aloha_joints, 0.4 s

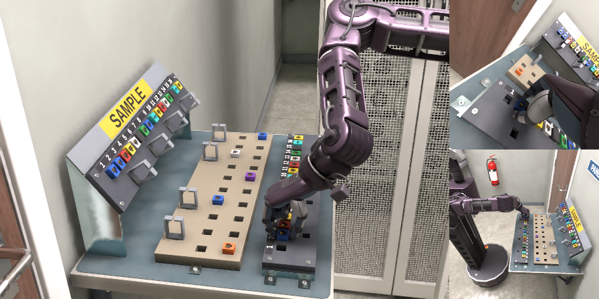R joints 99 8 -119 110 50 -71 114, 469 65 39, 1 0 -100, 100 4 1, 14, tips 13 21 105, 12 57 106, 6 38 53, -8 35 48, -18 35 43. Torso joints 657. Base. Camera 380 789 597, 22 -85 -47, -97 -23 -5
[1.736, 0.142, -2.075, 1.914, 0.876, -1.243, 1.982, 0.18, 0.013, 0.021, 0.105, 0.012, 0.057, 0.106, 0.006, 0.038, 0.053, -0.008, 0.035, 0.048, -0.018, 0.035, 0.043, 0.657, 0.000, 0.000, 0.000]

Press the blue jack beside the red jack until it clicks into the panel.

[1.756, 0.156, -2.051, 1.868, 0.930, -1.219, 1.916, 0.24, 0.013, 0.018, 0.104, 0.013, 0.061, 0.106, 0.005, 0.037, 0.062, -0.008, 0.033, 0.054, -0.018, 0.033, 0.046, 0.657, 0.000, 0.000, 0.000]
